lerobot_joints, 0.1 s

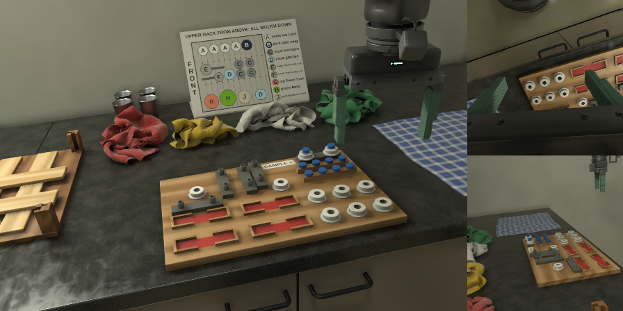R joints -31 13 94 0 73 31, 416 138 1121, 0 0 -100, 0 100 0, 110. Torso joints 486. Base. Camera -99 319 1375, 88 6 -48, 3 -100 -8
{"j1.pos": -31.0, "j2.pos": 12.7, "j3.pos": 94.1, "j4.pos": 0.0, "j5.pos": 73.2, "j6.pos": 31.0, "grip.pos": 100, "t1.pos": 486.4, "forward.pos": 0.0, "left.pos": 0.0, "turn_left.pos": 0.0}

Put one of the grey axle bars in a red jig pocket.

{"j1.pos": -31.6, "j2.pos": 14.1, "j3.pos": 92.6, "j4.pos": 0.0, "j5.pos": 73.4, "j6.pos": 31.1, "grip.pos": 64, "t1.pos": 486.4, "forward.pos": 0.2, "left.pos": 0.2, "turn_left.pos": 0.0}
